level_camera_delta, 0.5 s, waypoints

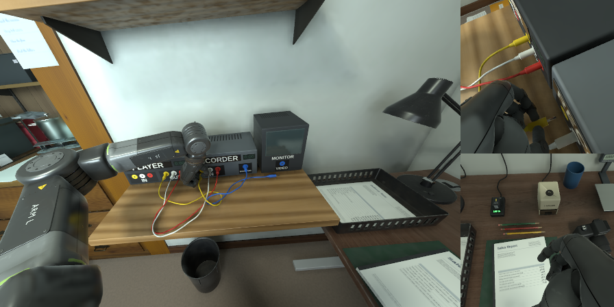R 439 244 79, -15 82 55, 86 38 -33, 50, tips 15 2 125, 15 91 125, 7 43 74, -10 40 66, -21 39 60. L -144 374 469, 34 87 35, 93 -37 2, 0, tips 18 -36 106, 19 -57 108, 6 -45 63, -10 -43 56, -22 -42 51. Base. Head 33 22. Camera 407, -5 50 87, 100 9 0

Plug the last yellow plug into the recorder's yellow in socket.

R500500500500500500499t500500500i500499500m500500500r500500500l500500500 L500501508501496500499t501494497i501506497m500501501r499500499l501501501 B500500500
